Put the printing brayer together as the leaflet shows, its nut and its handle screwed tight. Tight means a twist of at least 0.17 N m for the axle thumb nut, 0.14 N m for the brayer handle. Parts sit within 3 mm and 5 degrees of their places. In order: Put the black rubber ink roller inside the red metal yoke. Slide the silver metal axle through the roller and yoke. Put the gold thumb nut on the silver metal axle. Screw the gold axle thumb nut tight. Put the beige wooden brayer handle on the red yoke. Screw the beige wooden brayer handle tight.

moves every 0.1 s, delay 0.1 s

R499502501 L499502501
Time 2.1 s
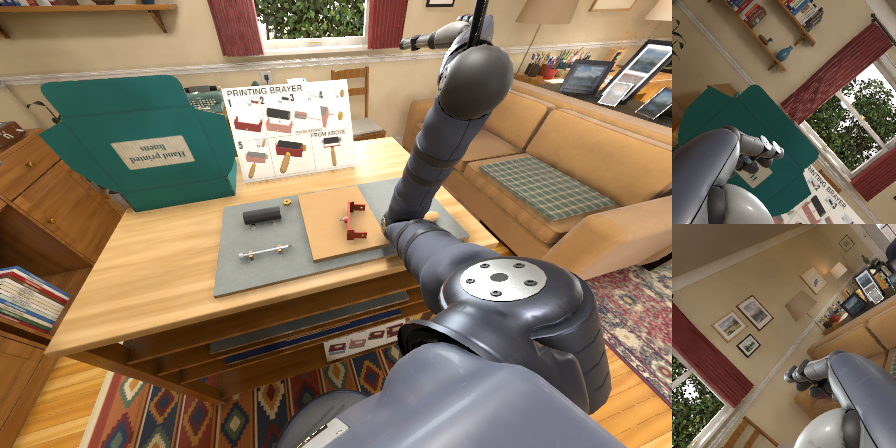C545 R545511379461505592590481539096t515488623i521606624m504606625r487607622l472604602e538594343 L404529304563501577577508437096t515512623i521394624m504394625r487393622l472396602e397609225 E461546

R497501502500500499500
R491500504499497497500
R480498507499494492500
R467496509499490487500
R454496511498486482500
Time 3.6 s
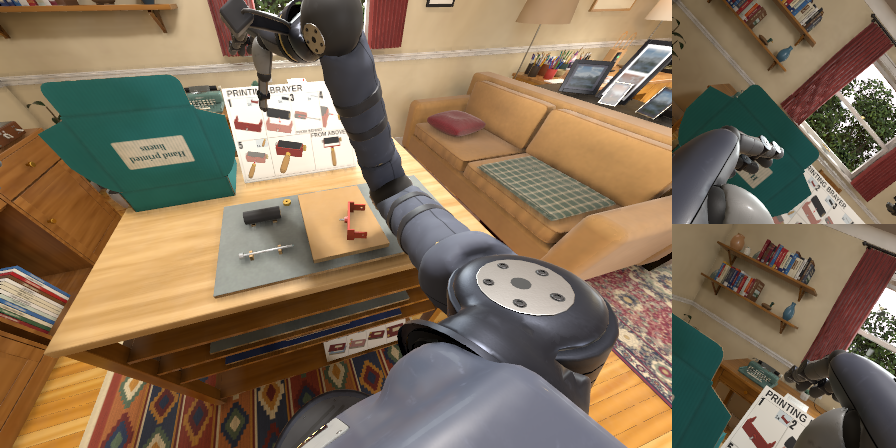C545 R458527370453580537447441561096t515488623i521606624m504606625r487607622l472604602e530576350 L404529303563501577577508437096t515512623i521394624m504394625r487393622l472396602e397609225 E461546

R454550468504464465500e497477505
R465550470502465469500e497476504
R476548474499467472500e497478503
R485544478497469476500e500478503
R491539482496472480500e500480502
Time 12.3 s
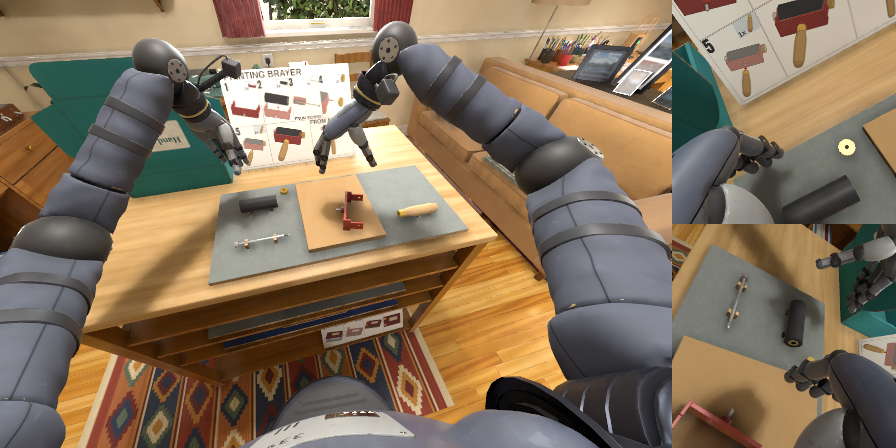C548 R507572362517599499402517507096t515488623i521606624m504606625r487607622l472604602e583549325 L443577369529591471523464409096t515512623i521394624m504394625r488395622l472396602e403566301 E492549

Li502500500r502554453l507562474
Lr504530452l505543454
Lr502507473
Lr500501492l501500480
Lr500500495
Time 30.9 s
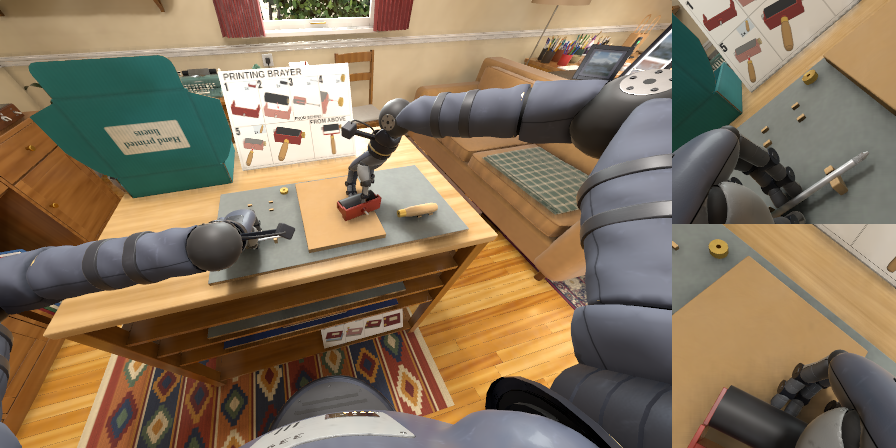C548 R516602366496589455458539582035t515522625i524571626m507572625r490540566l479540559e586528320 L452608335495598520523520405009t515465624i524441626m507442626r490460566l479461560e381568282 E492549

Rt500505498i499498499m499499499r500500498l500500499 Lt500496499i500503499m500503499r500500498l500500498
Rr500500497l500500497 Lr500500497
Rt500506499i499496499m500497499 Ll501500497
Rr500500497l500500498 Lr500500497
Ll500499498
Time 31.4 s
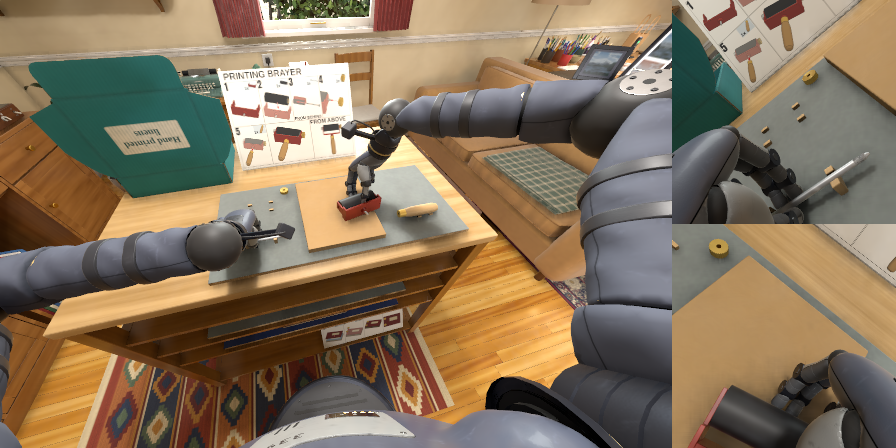C548 R516602366496589455458539582034t515523624i523571625m506572625r490540563l479540557e586528320 L452608335495598520523520405004t515462624i524444625m507444625r490460563l479461557e381568282 E492549

Lr500499498
Rr500501499l501500499 Lm499503499l500499499
hold
hold
Li499502500m500502499
hold
R501502502 L501501501
Lt500498499
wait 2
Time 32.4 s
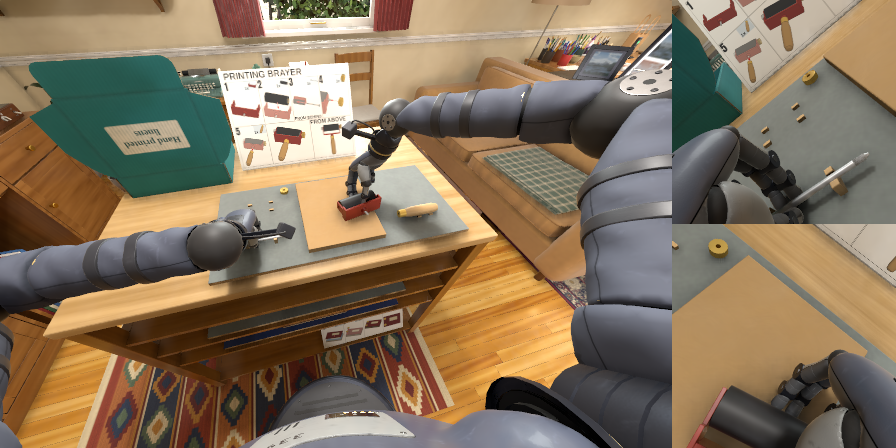C548 R516602366496589455458539582034t515522625i523571625m506572625r490541561l479540555e587528320 L452608335495598520523520405003t515462624i523444625m506444626r491459561l479460555e382568282 E492549

Rt500508499i500495500m500496500r500500499l500501499 Lt500496499i500502499m500503498r499500499l500500499
Rt500509498r500501498l500501498 Lt500495499i500503499r499499498l500500498
Ri500495499r500501497 L501498500
Rl500500498 L501492500r500499498l500500498
R500502502r500501498 L501487501m500504499r500499498
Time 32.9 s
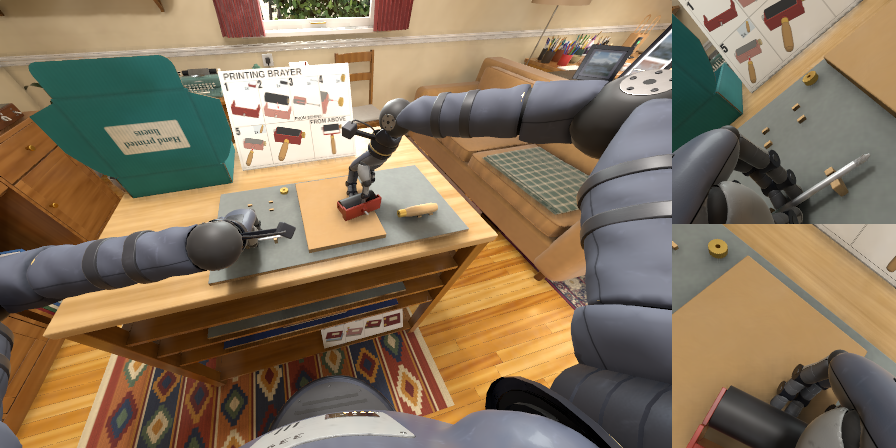C548 R516602366496589455458539582033t515523624i524571626m506571626r490542559l479541554e587528320 L452607335495598520523520405003t515462624i524444625m506445625r490458559l478459554e382568282 E492549

L502486503500499500500l500499499
L509489506500498500500t501495498
R500501503 L519495511499495500500i499503499e521497524
L527501514499493500500e531499531
L530502515499493500500
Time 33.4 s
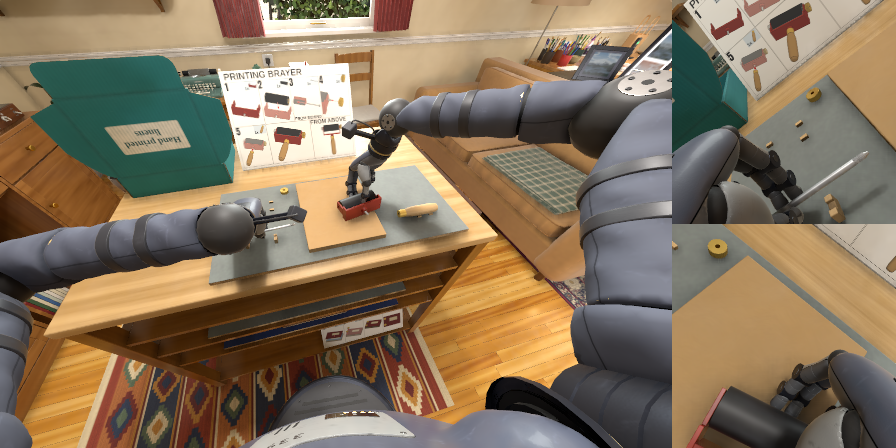C548 R516602367496589455458539582033t515523624i524570625m506571626r490543558l478541553e587528320 L458601337494598519528520406002t515462623i523445625m507445625r490457558l478459552e387566288 E492549

L530502515499493499500
R499501502 L530502515499492499500e538501525
L530503515499492500500e537491524
R500501503 L530503515499493500500e535481522
L527503514500495500500e531476518
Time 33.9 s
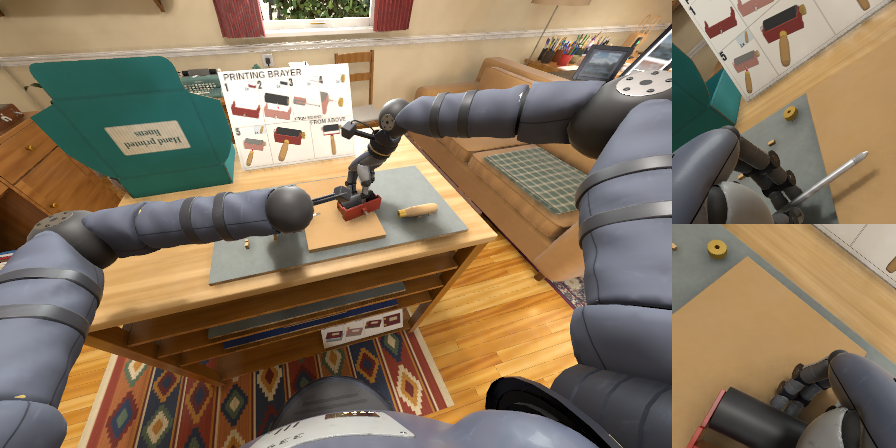C548 R516602367496589455458539582033t515523624i524570625m506571626r490543558l478541553e586529320 L475602345492598516541518411002t515462623i523445625m507445625r490457558l478459552e407566303 E492549

R499501502 L522503512e526478513
R499501502 L515503509e515485507
L507503505e507494503
Le502496501
hold
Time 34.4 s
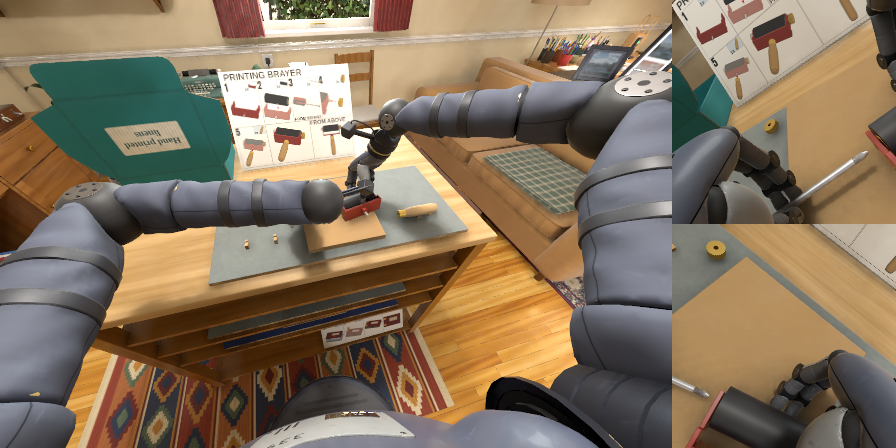C548 R516602367496589455458539582033t515523624i524570625m506571626r490543558l478541553e586528320 L483603349492598516544518412002t515462623i523445625m507445625r490457558l478459552e418557309 E492549

hold
R500501502500501500500 L501501502500501499500
R500500503 L502501503500503499500
L502501503
L503501503
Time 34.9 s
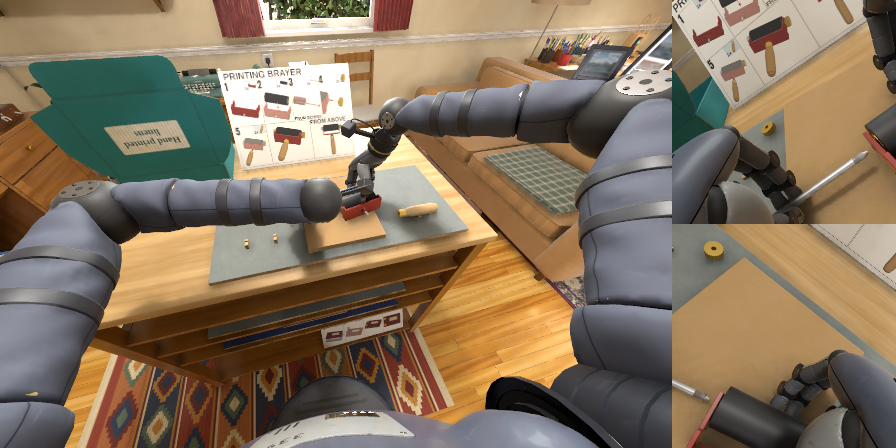C548 R516602368496589455459539582033t514523624i524570625m506571626r490543558l478541553e586528320 L484603350493598516542518411002t515462623i523445625m507445625r490457558l478459552e418557309 E492549

L512501507
L520501511
Rt502508499m500496498l500501500 L516502509
hold
L500501501500500499500t500497499
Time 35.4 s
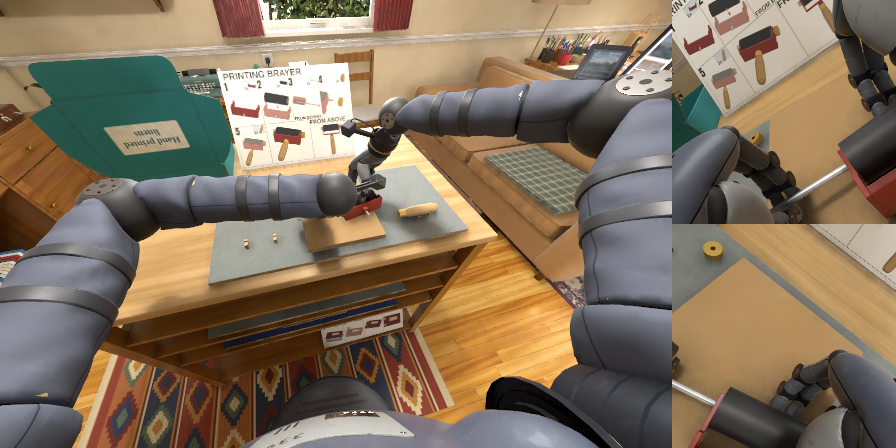C548 R516602368496589455459539582033t515523624i524570625m506571625r490543558l478541552e585528320 L490603353493598516542517411000t516459622i523446625m506448624r490457558l478459552e423557310 E492549

Lt499498500i500502499
hold
hold
L506503504501500498500
L511504507502499497500m500501500
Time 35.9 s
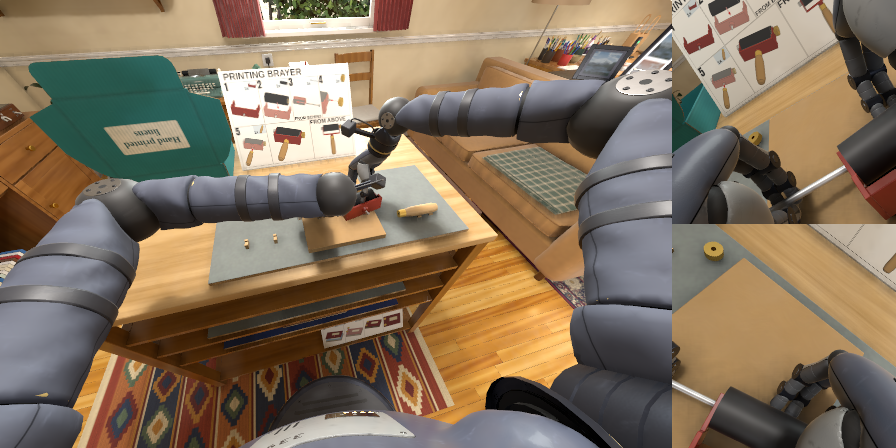C548 R516602368496589455459539582033t515522625i524570625m507571625r490543558l478541552e586528320 L490603353494599516542517411000t515459623i523447624m506448624r490457558l478459552e424558310 E492549

L513504508502499496500t501497500
L514504507502499496500t501497499
L513504507502499496500t501498499i500501500
L513503507502499496500t500499500
L507503505502500497500t500500501i500501500
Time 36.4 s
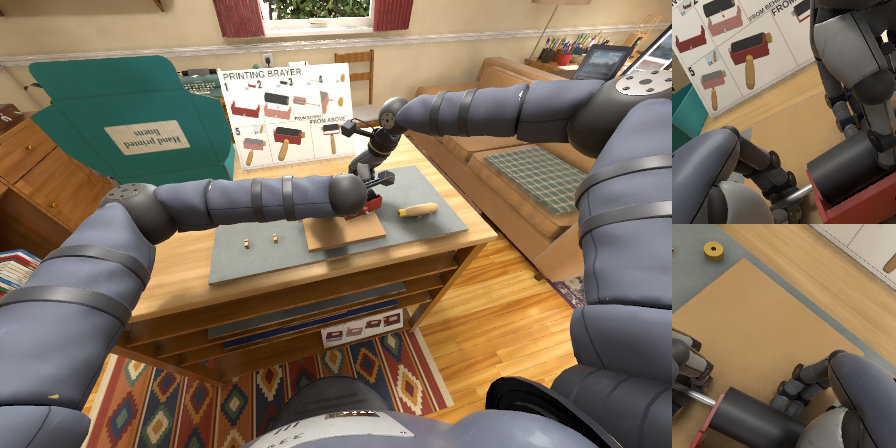C548 R516602368496589455459539582033t515522625i524570625m507571625r490543558l478541552e586528320 L498604357501598520545517413000t515458623i523447625m506448625r490457558l478459552e428560311 E492549

L503502502t500501500i500500499m500499500
Lt500502500i500498500m500497500
Lt500503500i500496500m500496500
Lt500503500m500496500
hold
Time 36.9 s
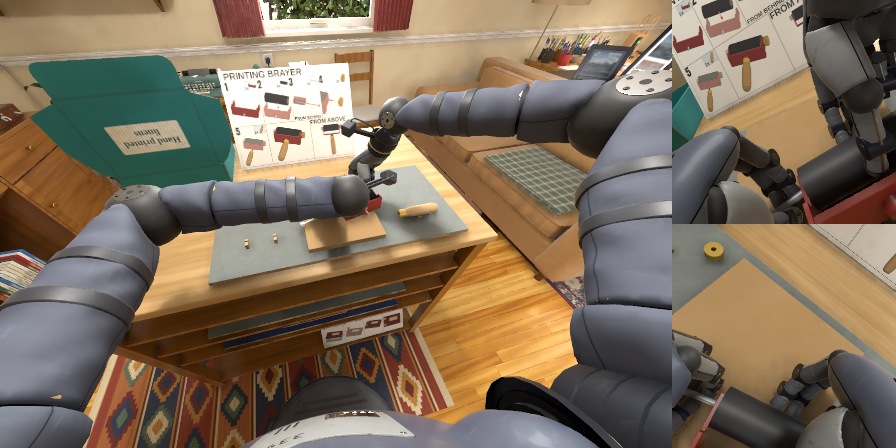C548 R516601368496589455459539582033t515522625i524570625m507571625r490543558l478541552e586528320 L499604357503598521545518413003t515462624i524444625m506445625r490457558l478459552e429561311 E492549

Lm500496500r500501502l500501501
L499502501t500504500i500496500m500494500r500502504l500500503e501493501
L496502499t500508501i500493501m500492501r500500504l501502505e497494500
L492501497t500508501i500493501r500500504l500500503
L490501496
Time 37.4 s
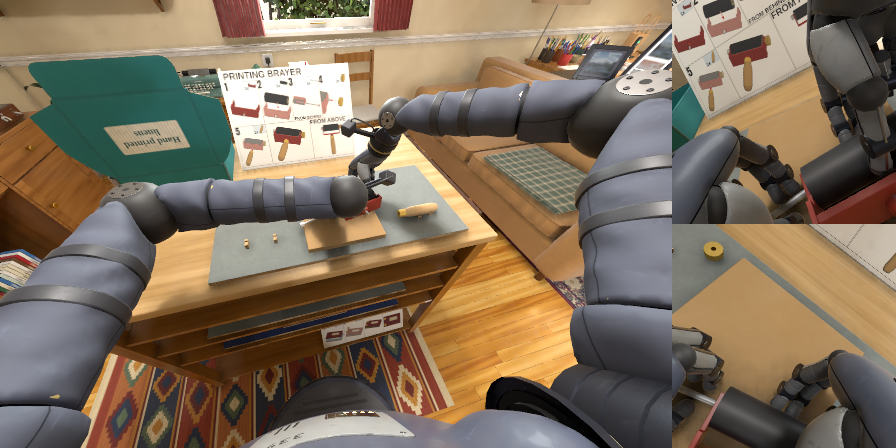C548 R516602368496589455459539582033t515522625i524570625m507571625r490543558l478541552e586529320 L498604357503598521545518413016t515468624i524438625m506436625r490459562l478460556e429560311 E492549

L489502496t500503500i500498500r500500502l500500502
L485502494t500502500m500499500r500500502
L479502491
L473502487t499502500r500501501
L472502486r500501501l501501501
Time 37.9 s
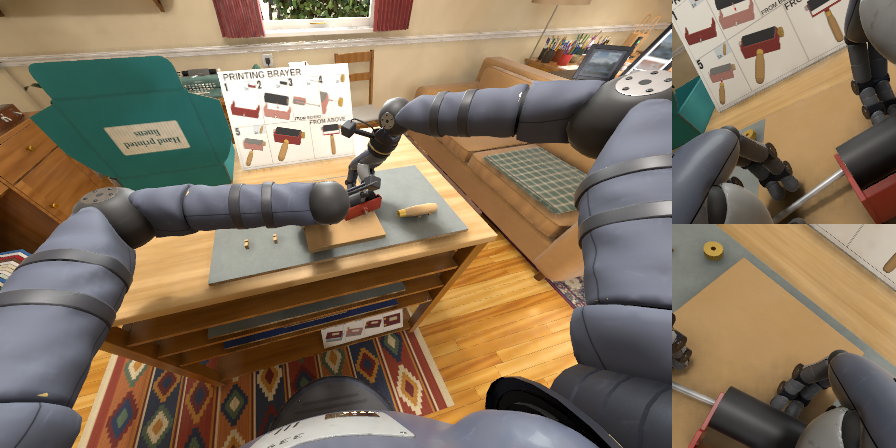C548 R516602368496589455459539582033t515522625i524570625m507571625r490543558l478541552e586528320 L489604352503598521545518413023t516472624i524435625m507434625r490459565l478460558e421561309 E492549

L482502492
L494502498e496494499
Le501494501
hold
hold
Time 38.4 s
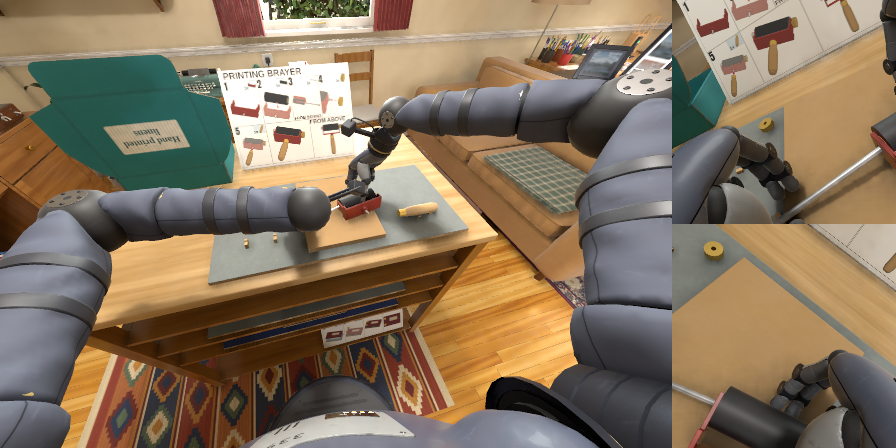C548 R516601368496589455459539582033t515522625i524570625m507571625r490543558l478541552e586528320 L483604349503598521546518413023t515472624i524435625m507434625r490460566l479461559e413560307 E492549

L499501501
L500495501
L503489503499499500500
L511491506498497500500t500499500
L518498509497496500500t500496500i500504500m500504500
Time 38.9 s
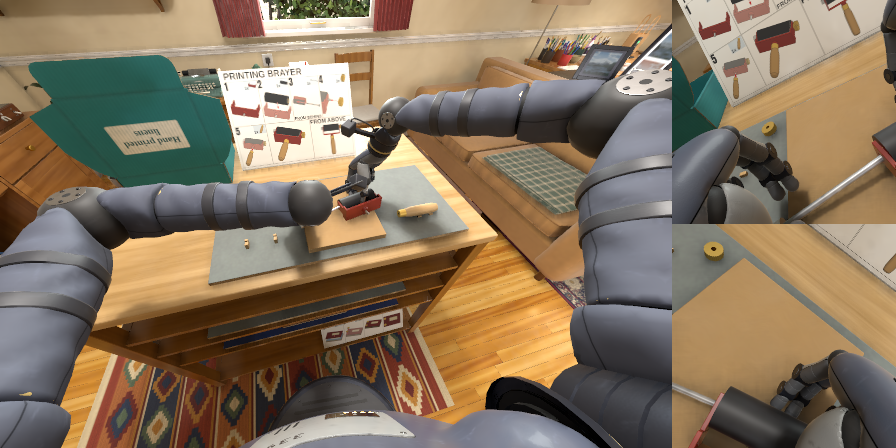C548 R516601368496589455459539582033t515522625i524570625m507571625r490543558l478541552e586528320 L484601350502598520546517413024t515473624i524435625m507434625r490460566l479461559e414559307 E492549

L516505508497497499500i500502499m500502499
L508509505t500496499i500502499m500503499r500500498l500500498
L502512502t501500500i500501500m500501500r500500501l500500501
Rt500509498 L500512501500500500500t500497499i500502500m500502500r500500499l500500499
L500508501t500498500r500500498l500499498
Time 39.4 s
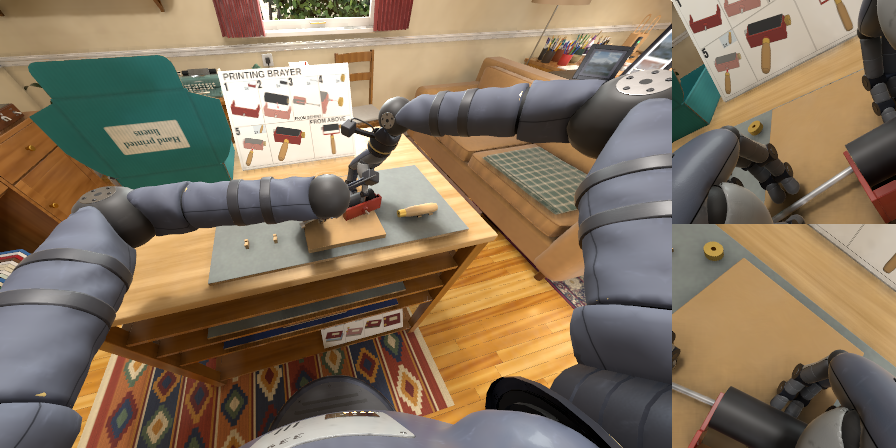C548 R516601368496589455459539582033t515522625i524570625m507571625r490543558l478541552e586528320 L490604352502598517550514414017t515469624i524437625m506437625r490460566l479461559e421560309 E492549

Lt500500501i500500501m500501500r500500501l500500501
Lt500498500i500500501m500501500r500500501l501500501
Li500501500m500502500r500500499l501500499
Lt500497499i500502499r500500497
Li500502499r500500497l500500497
Lm500501500r500499498l500499498
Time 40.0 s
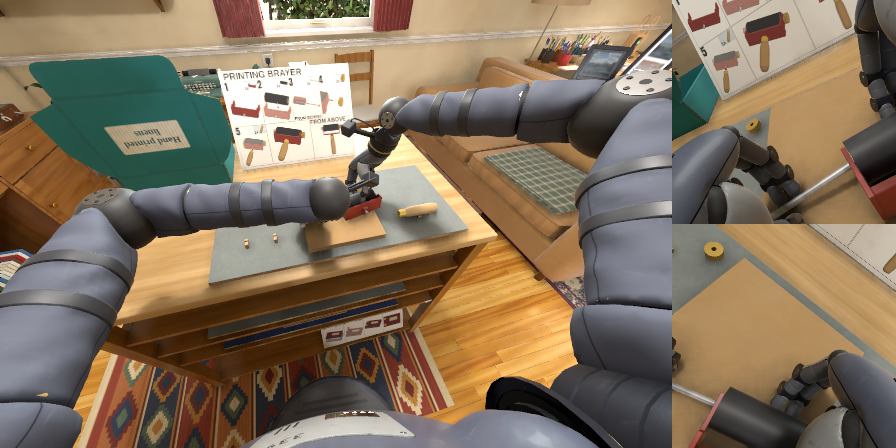C548 R516601368496589455459539582033t515523624i524570625m507571625r490543558l478541552e586528320 L490604352502598517550514414012t515467624i524440625m506440625r490460564l479461557e421561310 E492549

Lr500499498
hold
hold
Lr500500499
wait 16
Rt502509498i499496499
hold
hold
hold
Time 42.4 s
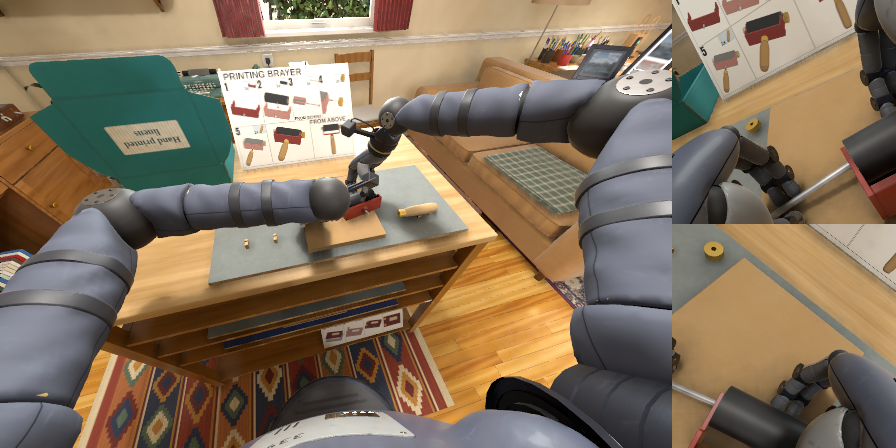C548 R516601368496589455459539582033t516523624i524571625m507571625r490543558l478541552e586528320 L490605352502598517550514414010t515465623i524440625m506441625r490459561l479460555e421561309 E492549

hold
hold
hold
hold
hold
Rt500508499i499495499
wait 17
Rt499509498
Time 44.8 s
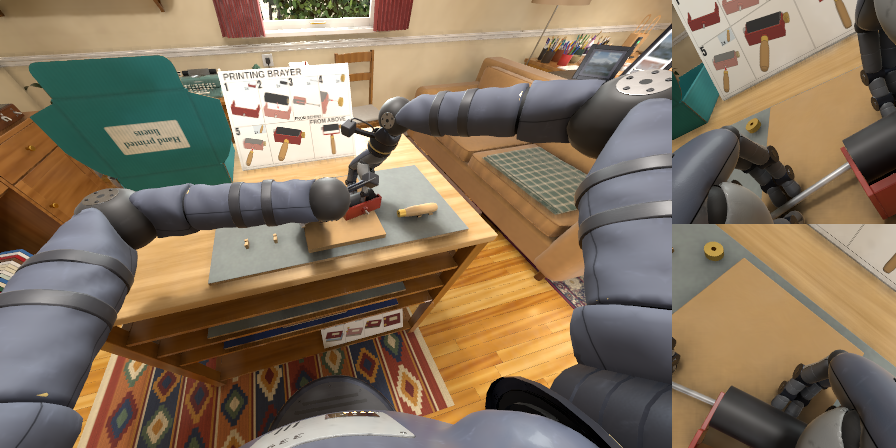C548 R516601368496589455459539582033t515523625i523571625m507571625r490543558l478541552e586528320 L490605352502598517550514414010t515465623i524440625m506441625r490459561l479460555e421561309 E492549

Lt500496499i500501500m500501499r500499499l500500499
Li500502500m500502499r500499498l500500498
hold
Lt500498500r499499498l500499498
hold
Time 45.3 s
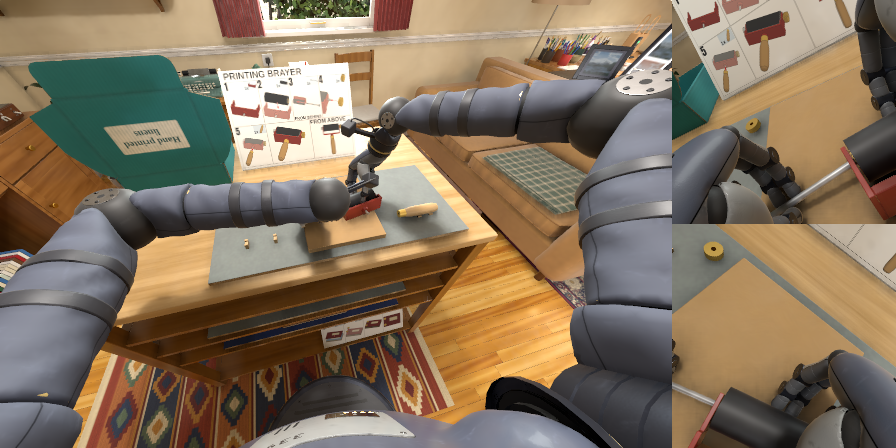C548 R516601368496589455459539582033t514523624i523571625m507571625r490543558l478541552e586528320 L490605352502598517550514414005t515462623i524442625m506443624r490458559l478460553e421561309 E492549

Lt500498500i500501500m500501500
L500500501499500502500r500500499
L499498502498501504500t500498500m500502500
Rt502508498 L499497503497502506500i499502500
L500496503496503506500t500497499
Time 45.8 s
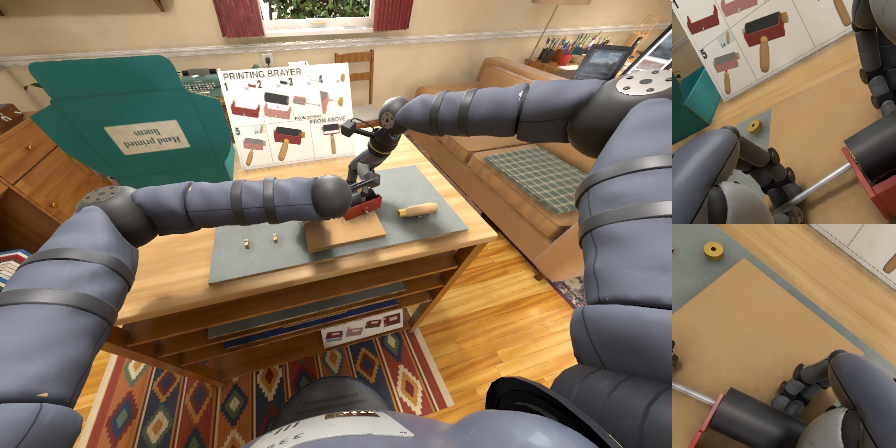C548 R516601368496589455459539582033t514523624i523571625m507571625r490543558l478541552e586528320 L489604352498599515548514414004t515462623i524443625m507443624r490458557l478459552e422560310 E492549

L504497504497502504500t501496499m500503499
L510499507499501502500i500502499e514491504
L515501509
L516501509t500496499
L516502509
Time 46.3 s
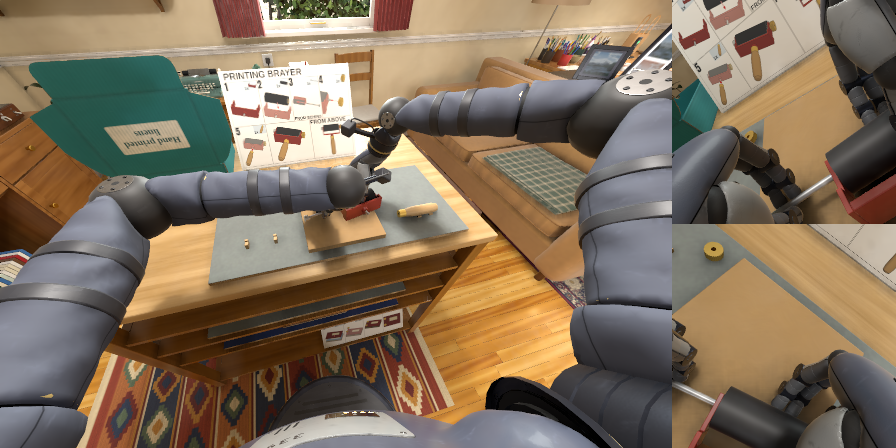C548 R516601368496589455459539582033t515523624i523571625m507571625r490543558l478541552e586528320 L494603355493599512545514412003t515461623i523444625m507444624r490458557l478459552e428557311 E492549

L516501509
L512501507t500498500i500501500m500501500
Lt500501500i500499500m500499500
Lt500502500i500498500m500498500
hold
